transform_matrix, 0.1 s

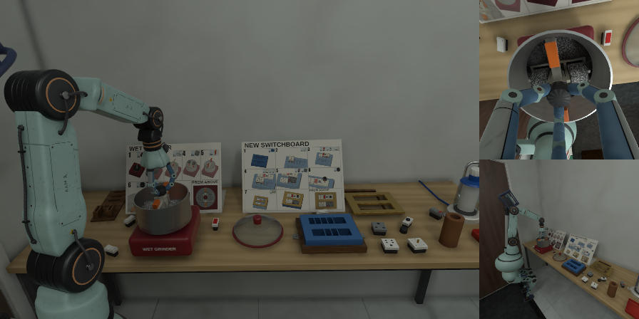R 353 -42 222, -1 0 -100, -48 -87 1, 32, tips 0 -24 146, 21 12 146, -21 12 146. Base. Camera -480 -523 724, 89 21 -41, 20 -98 -5
matrix: 0.874 -0.485 -0.015 0.353 -0.485 -0.875 0.002 -0.042 -0.014 0.005 -1.000 0.222; gripper: 0.032; thumb: 0.000 -0.024 0.146; index: 0.021 0.012 0.146; middle: -0.021 0.012 0.146
base: 0.000 0.000 0.000

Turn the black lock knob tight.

matrix: 0.582 -0.813 -0.013 0.353 -0.813 -0.582 0.000 -0.043 -0.007 0.011 -1.000 0.223; gripper: 0.017; thumb: 0.000 0.001 0.133; index: -0.010 -0.005 0.126; middle: 0.009 -0.006 0.126
